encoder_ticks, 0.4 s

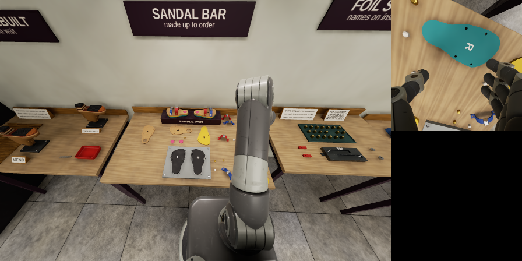R joints 2 46 -32 103 23 48 98, 546 -244 911, -1 0 -100, -96 -27 1, 108, tips 0 -67 176, 30 65 178, 0 65 178, -30 64 178. Torso joints 835. Base. Camera 18 156 1701, 65 -1 -76, -1 -100 0
2072,2575,1688,3222,2306,2593,3167,108,0,-67,176,30,65,178,0,65,178,-30,64,178,835,0,0,2048

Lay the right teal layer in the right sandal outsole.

2132,2628,1668,3144,2321,2636,3233,109,0,-67,176,30,64,178,0,65,178,-30,65,178,835,0,0,2048
